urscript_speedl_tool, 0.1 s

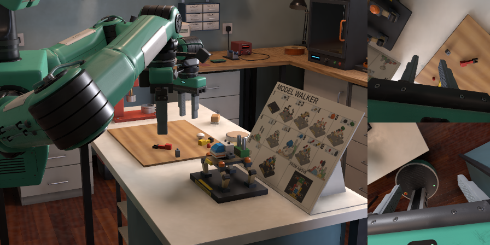R -51 315 1085, 0 100 0, 7 0 -100, 110. L 12 444 1606, 1 100 0, -75 1 66, 40. Base. Camera 1425, 0 28 96, 100 1 0

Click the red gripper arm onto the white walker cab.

speedl(in_tool([0.000, 0.000, 0.000, 0.00, 0.00, 0.00]), a=5) # right
rq_move(0) # right
speedl(in_tool([-0.109, 0.206, 0.069, -0.04, 0.06, -0.60]), a=5) # left
rq_move(162) # left
set_base([0.000, 0.000, 0.00])
